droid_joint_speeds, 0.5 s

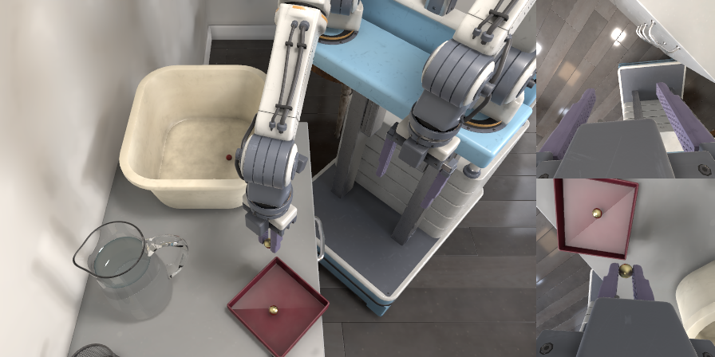R joints -29 48 77 0 55 24, 738 73 141, -1 -1 -100, 9 -100 1, 17. L joints 2 -2 137 0 44 -2, 535 193 236, 0 0 -100, 0 -100 0, 80. Torso joints 773. Camera 977 311 822, -40 -41 -82, -71 71 0

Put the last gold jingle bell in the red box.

[-0.11, 0.46, -0.51, 0.00, 0.05, 0.11, 1.00, 0.00, 0.00, 0.00, 0.00, 0.00, 0.00, 0.00, 0.000]
